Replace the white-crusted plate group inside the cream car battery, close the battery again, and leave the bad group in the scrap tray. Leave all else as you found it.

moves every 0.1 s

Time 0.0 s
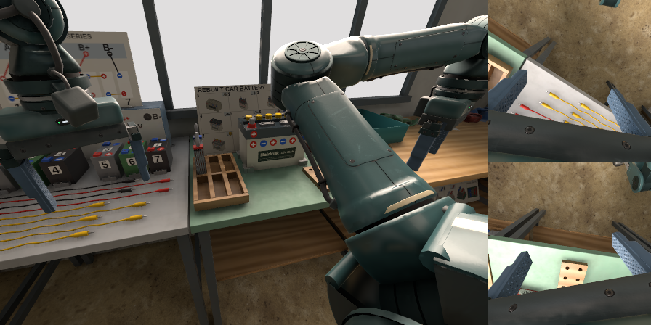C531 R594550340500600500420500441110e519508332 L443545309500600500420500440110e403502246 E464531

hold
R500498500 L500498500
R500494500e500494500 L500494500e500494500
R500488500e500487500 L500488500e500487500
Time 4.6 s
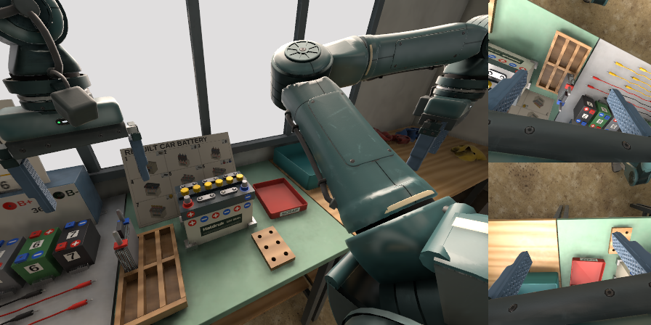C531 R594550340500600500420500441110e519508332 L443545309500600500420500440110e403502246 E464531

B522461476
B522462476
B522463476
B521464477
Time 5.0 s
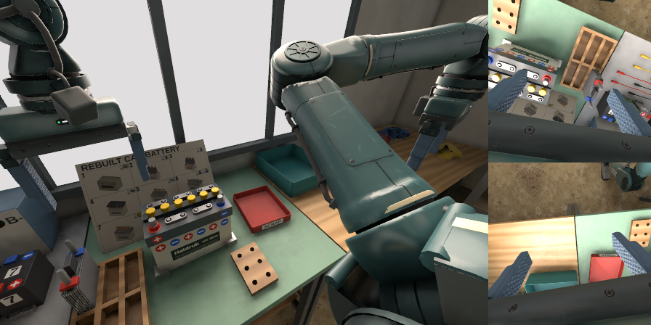C531 R594550340500600500420500441110e519508332 L443545308500600500420500440110e403502246 E464531

B520465478
B519467480
B517470481
B516473483
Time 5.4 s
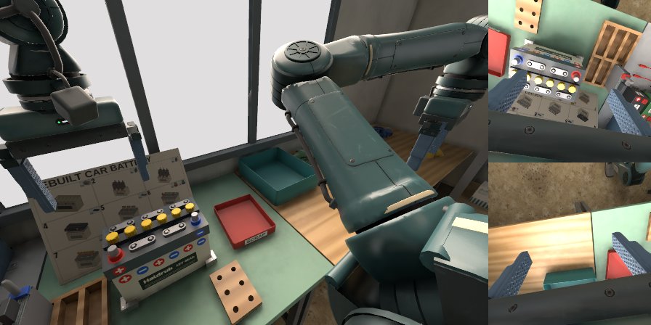C531 R594550340500600500420500441110e519508332 L443545308500600500420500440110e403502246 E464531

B515476484
B513478486
B511481488
B509484490
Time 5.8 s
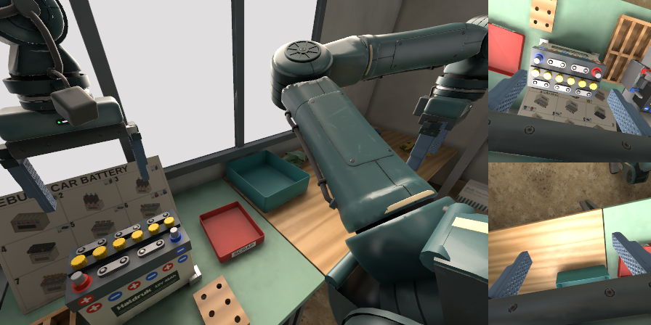C531 R594550340500600500420500441110e519508332 L443545308500600500420500440110e403502246 E464531

B507488492
B505492495
B503495497
hold
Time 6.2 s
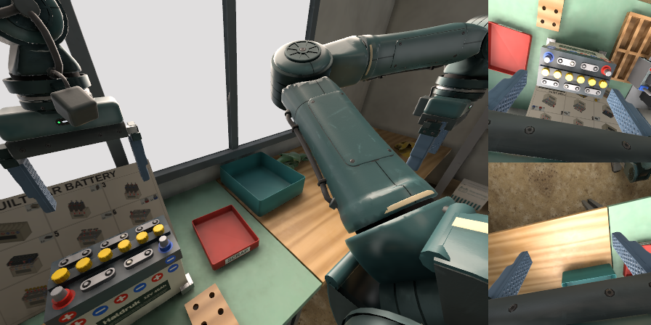C531 R594550340500600500420500441110e519508332 L443545308500600500420500440110e403502246 E464531

hold
hold
hold
hold
E501500
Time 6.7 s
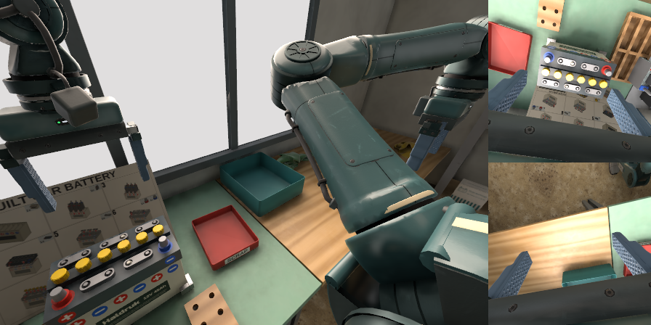C531 R594550340500600500420500441110e519508332 L443545309500600500420500440110e403502246 E464531

E514505
E542515
E576527
E601536
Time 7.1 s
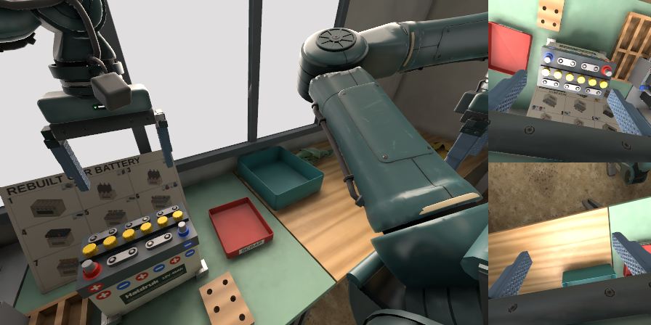C534 R609549325500600500412500453110e534506329 L456544316500600500412500452110e407501261 E472534

E610539
E600536
E571525
hold
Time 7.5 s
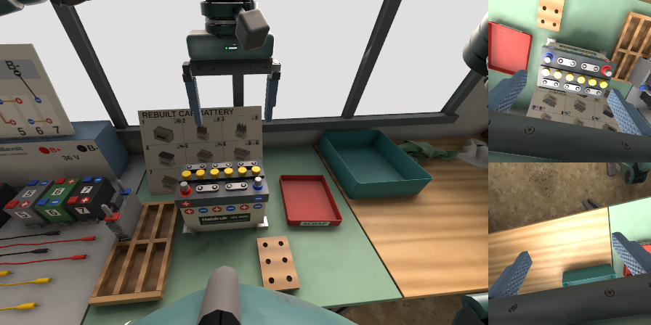C542 R639545272500600500400500494110e573503306 L496540327500600500400500494110e428498298 E497542

hold
hold
hold
hold
hold
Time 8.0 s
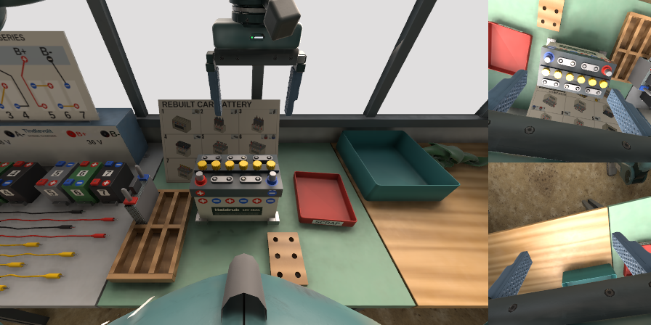C543 R641545264500600500400500500110e577503302 L502540328500600500400500499110e432497302 E500543

R500500499499500500460 L498501500500500500460
R499500492495501501460 L489506500500500500460
R497499485490501501460 L479511501500500500460
R495497479485502501460 L467517502500500500460
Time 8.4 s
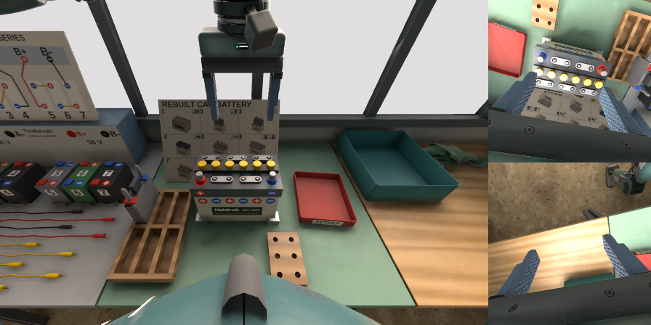C543 R640545259499599490400499501082e577505303 L495543328500600500400500499081e427499302 E500543

R494494476482503501460 L459522502500500500460
R493491475481503502460 L454524501500500500460
R492488477481503502465 L454524501499500500463e458514490
R490485479481503502500 L455524501e461513487
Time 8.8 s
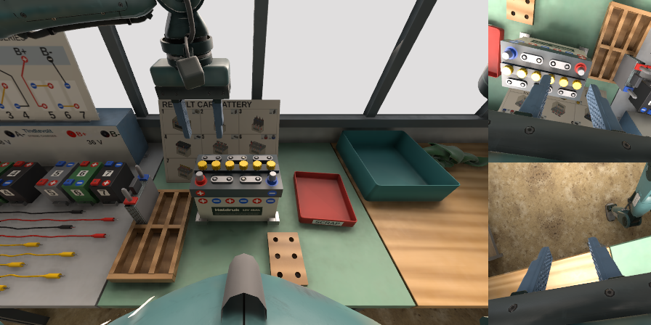C543 R637540249495593463400497506046e578512306 L476554329501600500400501499045e409505299 E500543

R489483481481503501500 L455524501
R489480485482504501500 L454524502
R487477487481504501500 L454524502
R485475490481504501500 L454524501
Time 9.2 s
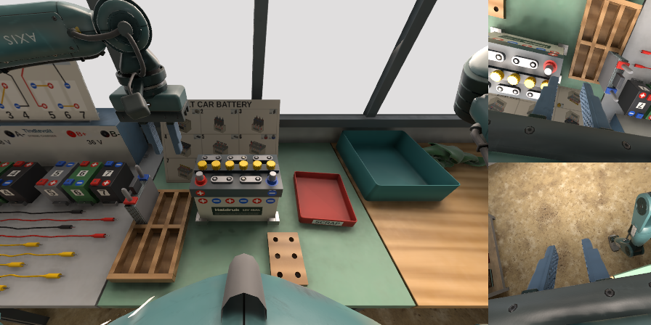C543 R632531242491578439401498512034e577520308 L456565329501600500400501499031e393513292 E500543

R484473494481504501500 L454524502
R483472497482505501500 L454524502e472515476
R481471501482505500500 L456523502e475512475
R479470504482505500500 L456523502
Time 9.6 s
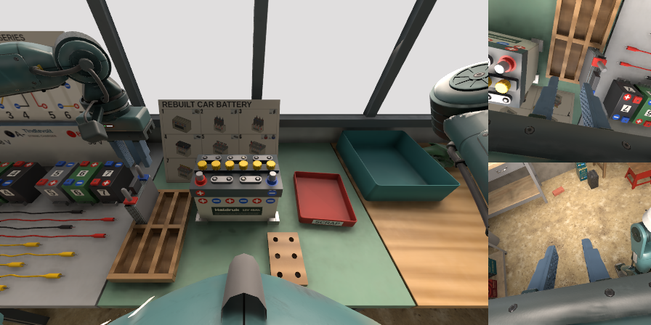C543 R624518242486559420402502519034e575527310 L435575330500600500400500499031e380520281 E500543

R477470508482506500500 L458523501
R474471513482506499500e489518504 L467518501
R472471517482507499500e487519504 L477512501
R470472520482507498500e488518503 L488506501
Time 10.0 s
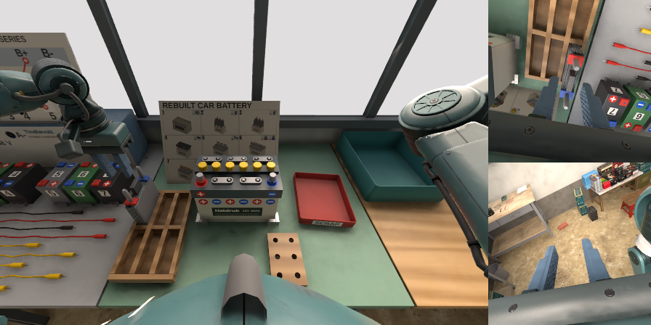C543 R612506248478536409404510527034e570536312 L422583330500600500400500499031e374526274 E500543

R467473524482507498500
R463475528483508497500 L499500500
R461478531484509496500
R459483533485509496500 L500500500
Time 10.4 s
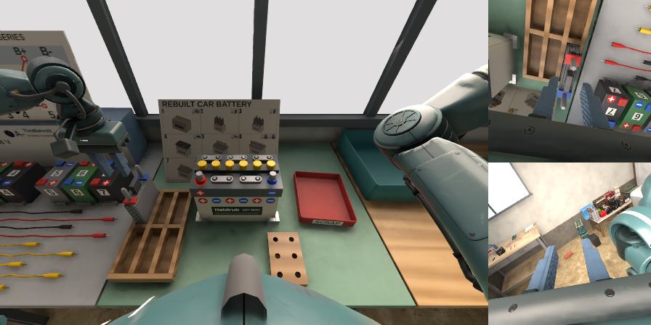C543 R596494261469513406408523533034e565544313 L422582330500600500400500499031e374526273 E500543

R457487534486509495500e483516500
R456491534488508494500e484516499
R456494533489508494500e486516498
R455498533490509494500e485514498
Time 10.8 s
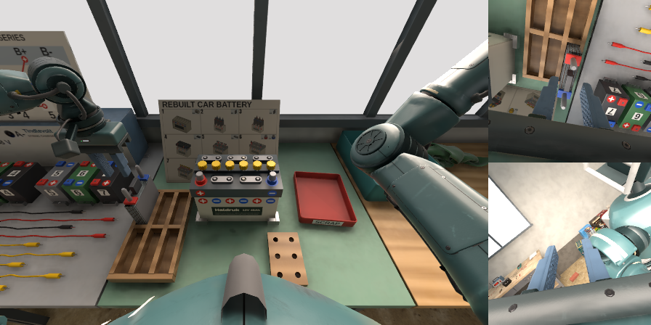C543 R577491276458499409415537538034e558551312 L422583330500600500400500499031e374526273 E500543

R455502532492509493500e487515497
R454505531493508492500e500521495
R454509529494508492500e512525493
R455513528495508492500e519524492
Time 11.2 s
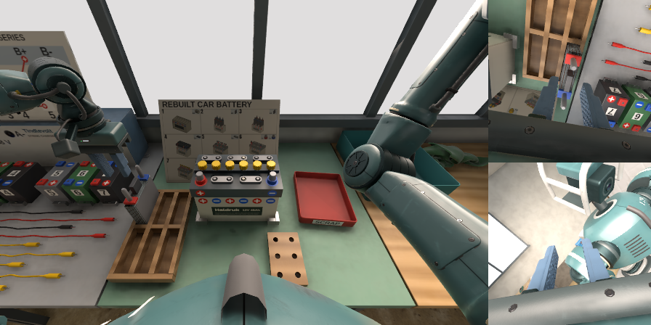C543 R557494289448495415425551543034e557560310 L422583330500600500400500499031e374526273 E500543

R453515527496507491500e523520492
R453518525498507490500e524514493 L500500500
R454521523499507490500e524509494
R455524522500507490500e524505494
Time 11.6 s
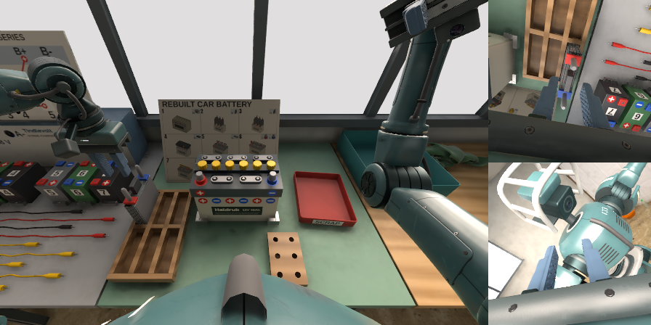C543 R536502300440501420438563547034e566566307 L422582330500600500400500499031e374526273 E500543

R455526521501507489500e524499496
R456528518502506489500e522495497
R457531517503506488500e520490499
R458534516505506487500e517486500
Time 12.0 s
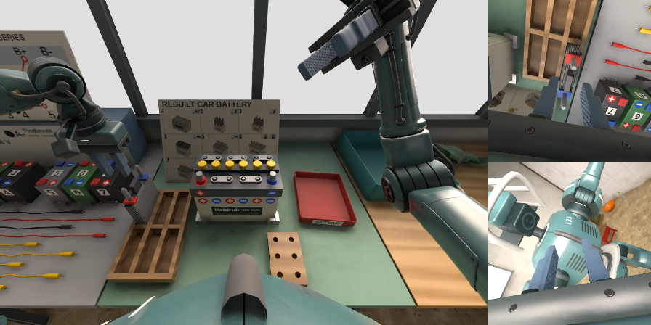C543 R517515308435514426454571554034e574564306 L422582330500600500400500499031e374526273 E500543

R460536515507505487500e505489502
R462538514508505487500e499489504
R464540513509504487500e497488505
R467543513511504486500
